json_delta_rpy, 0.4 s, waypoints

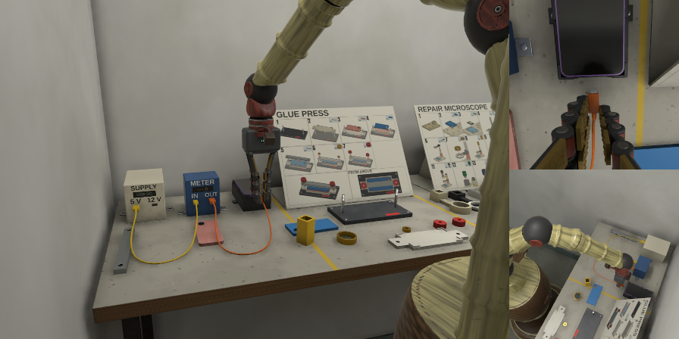R 614 184 903, -1 0 -100, -9 -100 0, 11. Camera -235 524 1235, 90 -34 -28, -35 -94 0

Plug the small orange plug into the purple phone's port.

{"arm": {"position": {"x": 2.4, "y": -0.9, "z": 0.4}, "rotation": {"roll": 0.0, "pitch": -0.4, "yaw": 0.0}, "grip": 0.00}}
